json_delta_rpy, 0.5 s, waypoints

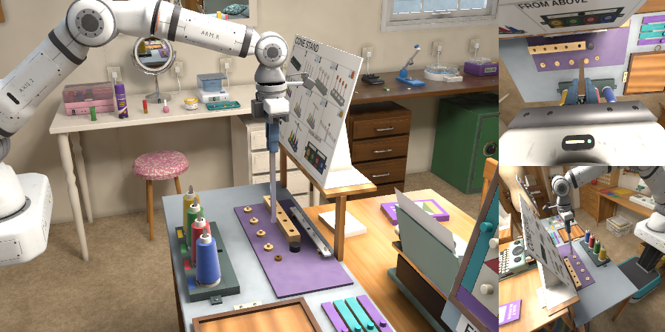R 711 -158 277, 0 0 -100, -5 -100 0, 11. Camera 355 -1150 671, 26 88 -39, 95 -30 -3

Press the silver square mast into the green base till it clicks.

{"arm": {"position": {"x": -117.4, "y": -3.4, "z": -19.2}, "rotation": {"roll": 0.0, "pitch": 0.2, "yaw": 0.0}, "grip": 0.00}}
